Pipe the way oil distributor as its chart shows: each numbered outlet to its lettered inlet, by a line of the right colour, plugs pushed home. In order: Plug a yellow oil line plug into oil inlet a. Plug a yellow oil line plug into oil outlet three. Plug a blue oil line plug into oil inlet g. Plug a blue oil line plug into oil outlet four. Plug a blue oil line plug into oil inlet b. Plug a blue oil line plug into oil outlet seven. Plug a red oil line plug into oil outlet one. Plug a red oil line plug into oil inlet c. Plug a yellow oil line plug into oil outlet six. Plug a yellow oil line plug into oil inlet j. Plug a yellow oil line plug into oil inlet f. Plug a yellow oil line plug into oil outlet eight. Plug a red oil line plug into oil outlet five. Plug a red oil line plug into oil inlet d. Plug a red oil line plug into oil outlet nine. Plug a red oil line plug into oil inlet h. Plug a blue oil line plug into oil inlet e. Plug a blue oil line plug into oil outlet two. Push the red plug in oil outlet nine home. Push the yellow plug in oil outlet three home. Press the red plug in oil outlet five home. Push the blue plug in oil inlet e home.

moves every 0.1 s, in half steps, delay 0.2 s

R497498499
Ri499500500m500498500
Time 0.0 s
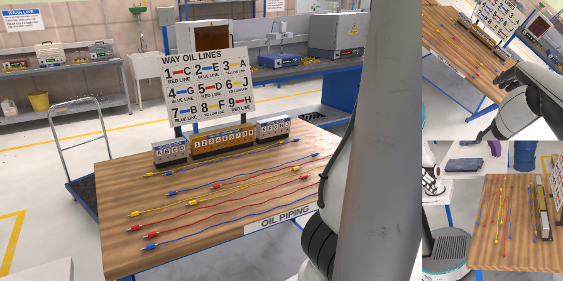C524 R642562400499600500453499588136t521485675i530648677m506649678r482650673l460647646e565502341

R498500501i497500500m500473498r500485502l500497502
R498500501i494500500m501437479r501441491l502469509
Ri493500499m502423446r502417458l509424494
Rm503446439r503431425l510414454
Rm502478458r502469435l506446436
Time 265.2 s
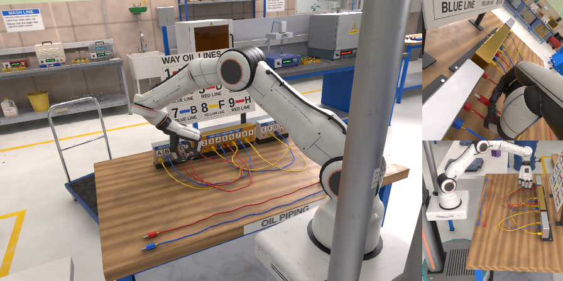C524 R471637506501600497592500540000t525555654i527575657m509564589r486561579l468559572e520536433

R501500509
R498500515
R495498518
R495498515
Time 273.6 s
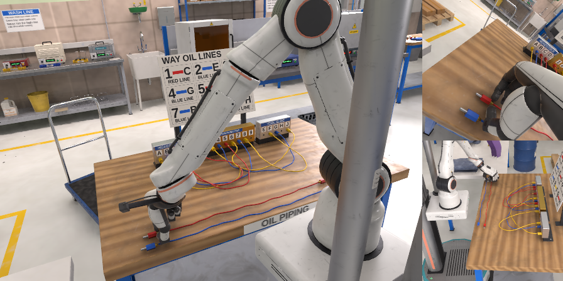C524 R456649416495600498462500593002t525549655i525584656m509562605r486557594l470556585e544508390

R503502501500498500500
Rt500501499i500499500l500500499
Rt500503498i500497499m500500497r500501496l501500497
Rt501504498i501495498m500500495r500500496l501501496
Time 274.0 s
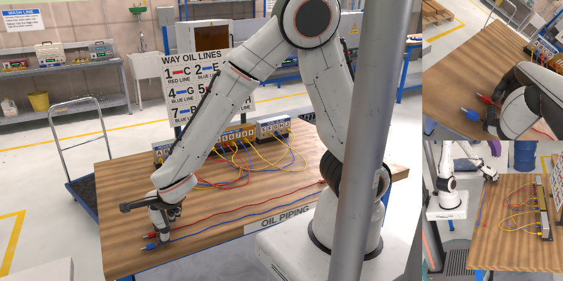C524 R456649416495600498462500592002t524550655i526584656m509562605r486557594l470556585e544508391

R503498501t501507497i501493497r500500496l501501496
R503492501t501507498i501494498m500500495r500500496l501501496
Ri500495498m500500496r500500496
Rt500501500i500498500m500500496r499501496l500501497
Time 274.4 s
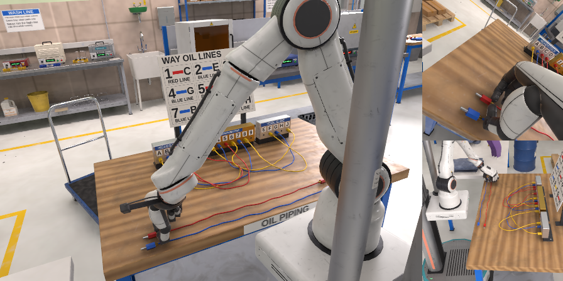C524 R456649416495600498462500592000t525555652i526579654m509562600r486557589l470557580e544507391

Rt500500501i500500501m500500496r499501496l500501497
Rm500500496r500501496l500501497
Ri500499501m500501496r500501496l500501497
R502496499t499501500r500502498
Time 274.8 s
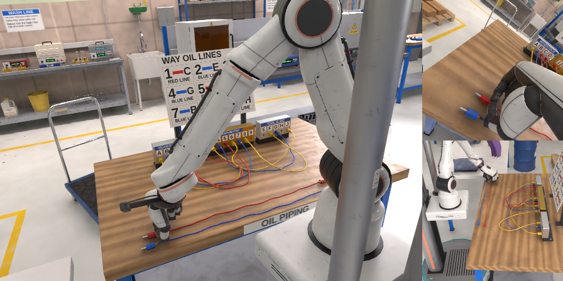C524 R456649416495600498462500592000t525556653i526578654m509562594r486558584l470558576e544507391

R502494499m500501499
R501490502t500502500i500498500
R501478502r499501499
R503468501t500503499
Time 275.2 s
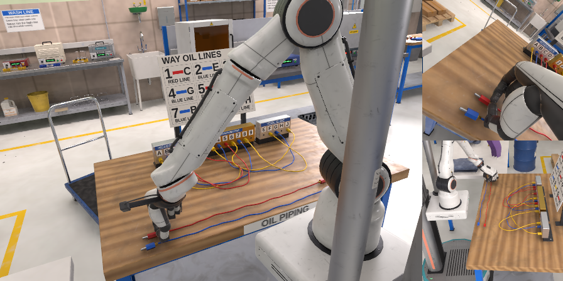C524 R456648416495600498462500592000t525556653i526577655m509563591r486560582l469559574e545507391

R502462499i500497499m500501499
R500464500
R500478500t501503499i501496498r500501499l500500499
R503492501i501497498
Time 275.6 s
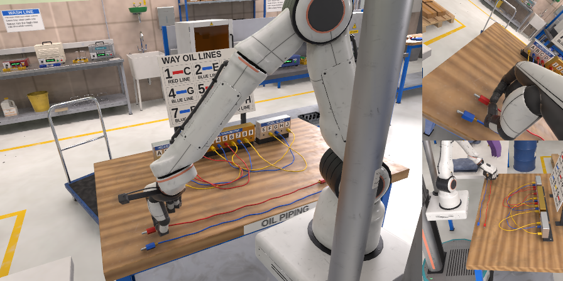C524 R456641416495600498462500592000t524557654i526577656m509564591r485560581l469559574e551505391

hold
hold
R507498507500502500500
R515496516500506500500
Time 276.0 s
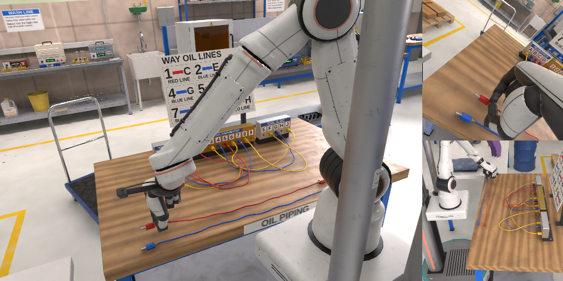C524 R456640416495600498462500592000t525557654i527577656m509564590r486561580l469559573e552505391

R529492531500512500500
R543490546500518500500
R557486561502524499500
R565484570502530499500t500504498i500496498
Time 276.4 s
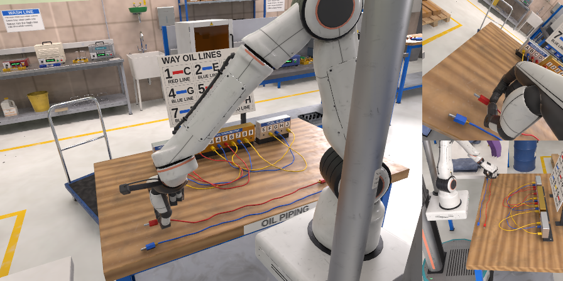C524 R461639421495600498468500595000t525557654i527577656m509564590r486561580l469559573e555504392

R572482577501532497500t501505498
R575482581501532497500t501506498i501495498m500500499
R573484579502534496500t501506497i501494497r500501499
R576484580502534496500t501507496i501493496
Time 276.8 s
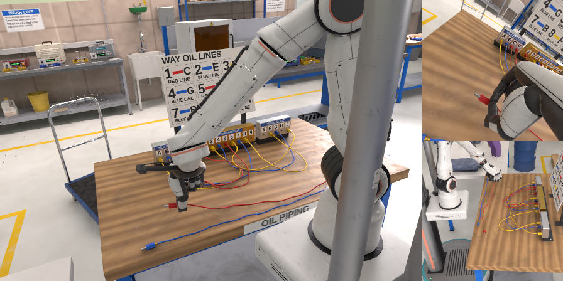C524 R475635437495600499490501599000t525557654i526577656m509564590r486561580l469559573e564502394

R575484581502534496500t501508496i501492496
R575486581502534496500
R575488581502534496500
R576488582502534496500
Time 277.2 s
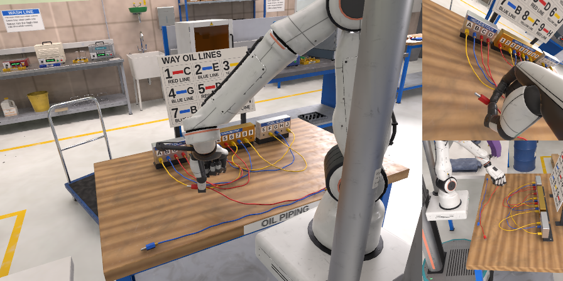C524 R491632454497600499515501599000t525557654i526577656m509564589r486561580l469559573e569502395

R575490581502534496500
R577492581501534494500
R576494582501534494500
R574494583502534496500
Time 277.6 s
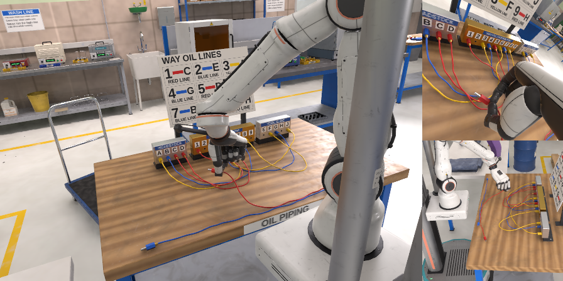C524 R508630472498600499540502592000t525557654i526577657m509564589r486561580l469559573e569502397

R576498582502534496500
R575500581502534496500
R573500582502534496500
R571502586501534494500t501508496i502492496
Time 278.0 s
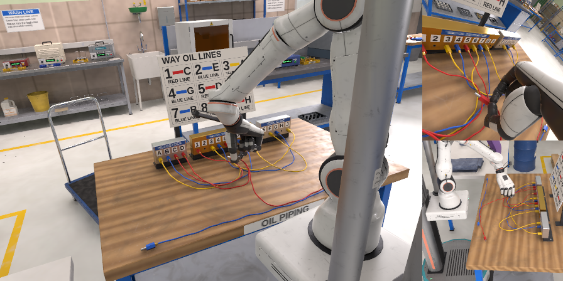C524 R524629490499600498562502579000t525558654i526576656m509564589r486561580l469559573e566503404

R568504589501536494500
R563508593502534496500
R554512596502534496500
R543518598502532496500
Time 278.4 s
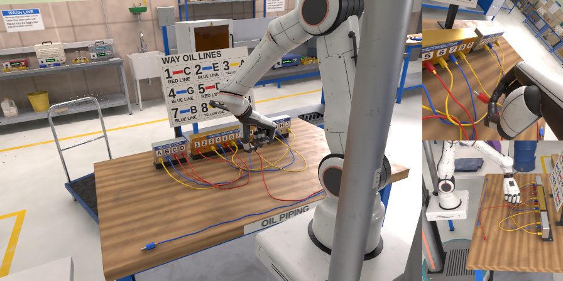C524 R539630509500600497580502560000t525558654i527576656m509564589r486561580l469559573e561507418

R521524593502524496500
R504526585501516497500
R495520560
R494512532
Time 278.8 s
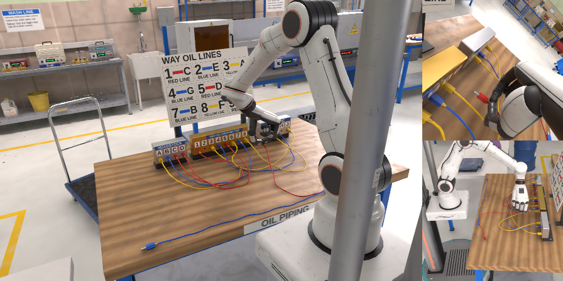C524 R547634529501600496591501541000t525558654i527576656m509564589r486561580l469559573e555517437

R494504513504500500500
R494500506t500507497i500493497l501501499
Rt500504498i500496498
R500500500i500497498
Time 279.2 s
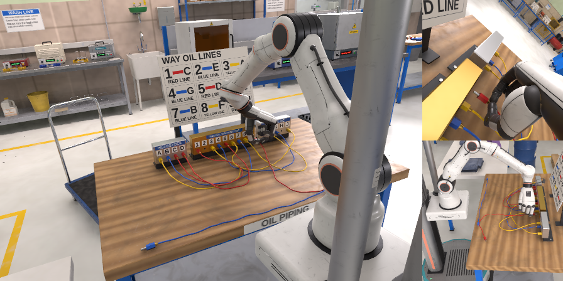C524 R546637536501600496592500539000t525558654i527576656m509564589r486561580l469559573e554520441

Rt500504498l500500501
Rm500500501r500499500
Ri501496498r500499501l501499501
hold
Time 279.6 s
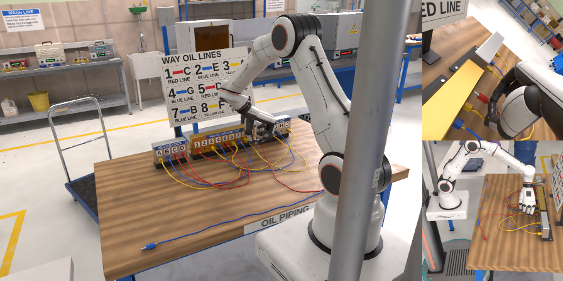C524 R545637537501600497592500540000t525558654i526576656m509564589r486561580l468560573e554520441

R501498497
hold
R501498497
hold
hold
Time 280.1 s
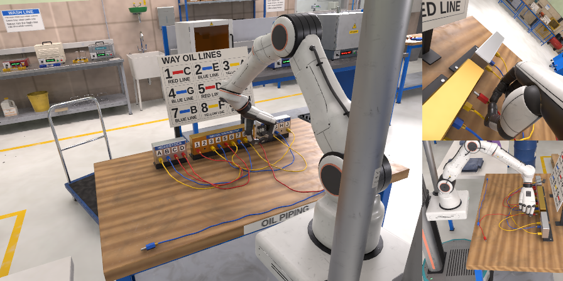C524 R545637536501600497592500540000t525558654i527576657m509564590r486561581l469559573e554520440

R498502501
R495504503
R494502509
R496498512
R497498511
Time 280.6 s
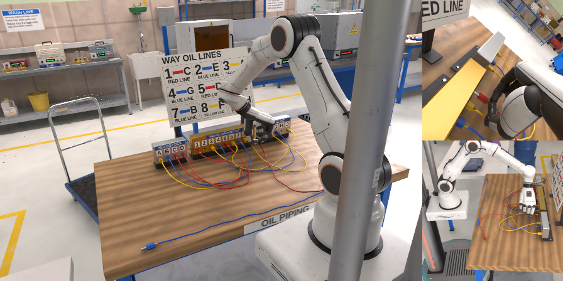C524 R544638538501600497592500540000t525558654i527576657m509564590r486561581l469559573e553521442

R498498508
R499498506
hold
hold
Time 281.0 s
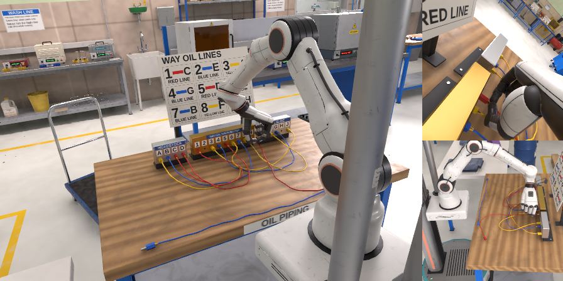C524 R543638540501600497592500540000t525558654i527576657m509564590r486561581l469559573e552522443

hold
R498498501
R499496506
R496496509
R496496512t500505498
